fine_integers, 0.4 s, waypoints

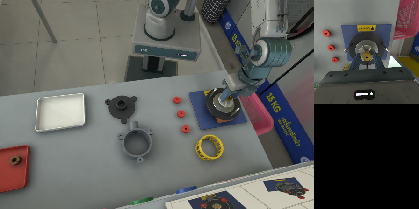R 499 261 926, -1 0 -100, -33 94 1, 38. Camera 844 -38 1463, -46 7 -88, -6 99 11
49912,26061,92611,5302,-30904,-82,3779

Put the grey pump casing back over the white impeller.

49910,26073,94011,5248,-30900,-83,3779
